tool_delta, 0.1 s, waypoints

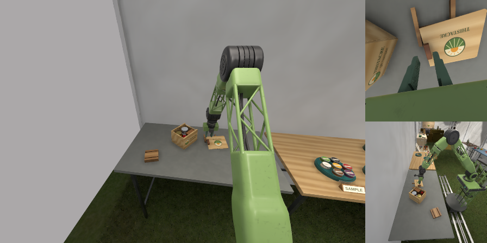R 212 693 848, 0 99 16, 100 -1 5, 32. Base. Camera 775, 0 54 84, 100 0 0

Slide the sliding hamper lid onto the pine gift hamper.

R497503516500497504500 B500500500
